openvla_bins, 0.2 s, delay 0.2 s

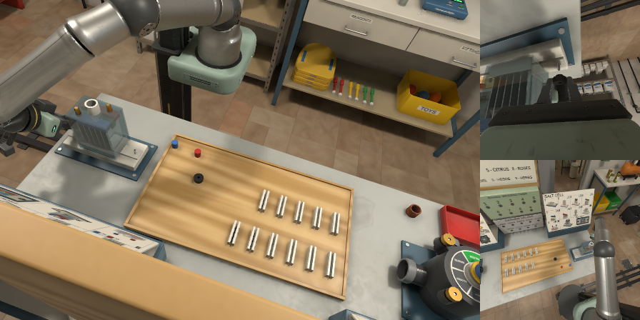R -459 -103 837, 23 -4 97, -87 -46 18, 27. Base. Camera 757, 13 -57 -81

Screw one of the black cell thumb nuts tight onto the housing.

128 130 131 128 128 128 0 128 128 128
